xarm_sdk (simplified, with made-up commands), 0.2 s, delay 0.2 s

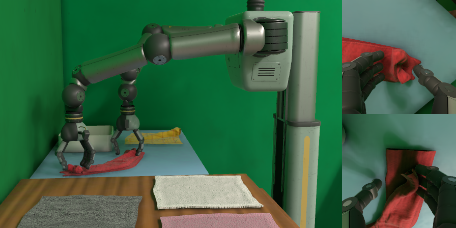R 526 -90 23, 0 1 -100, -100 6 0, 63, tips 0 -41 146, 23 37 147, 0 40 147, -23 37 147. L 701 139 35, 0 1 -100, 88 48 1, 54, tips 0 36 145, 23 -34 147, 0 -36 147, -23 -33 147. Base. Camera 502 1581 425, -9 -98 -15, -100 9 0
right.set_servo_cartesian([526.2, -90.2, 23.2, -179.9, 0.8, -93.6])
right.set_gripper_position(425)
right.move_thumb(0.0, -40.5, 145.7)
right.move_index(23.0, 36.9, 147.3)
right.move_middle(0.0, 40.2, 147.1)
right.move_ring(-23.0, 37.5, 147.4)
left.set_servo_cartesian([701.1, 139.4, 34.7, 179.7, -0.3, 118.6])
left.set_gripper_position(362)
left.move_thumb(0.0, 35.5, 145.0)
left.move_index(23.0, -34.1, 146.6)
left.move_middle(0.0, -35.9, 146.8)
left.move_ring(-23.0, -33.2, 146.9)
base.move(0.0, 0.0, 0.0)

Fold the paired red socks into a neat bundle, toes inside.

right.set_servo_cartesian([526.1, -90.3, 34.5, -179.9, 0.7, -93.5])
right.set_gripper_position(477)
right.move_thumb(0.0, -45.1, 145.3)
right.move_index(23.0, 43.3, 146.8)
right.move_middle(0.0, 44.0, 146.6)
right.move_ring(-23.0, 43.5, 146.5)
left.set_servo_cartesian([695.8, 137.8, 40.5, 180.1, -0.2, 118.1])
left.set_gripper_position(391)
left.move_thumb(0.0, 39.0, 144.6)
left.move_index(23.0, -37.2, 146.3)
left.move_middle(0.0, -37.8, 146.4)
left.move_ring(-23.0, -36.8, 146.6)
base.move(-0.1, 0.0, 0.0)
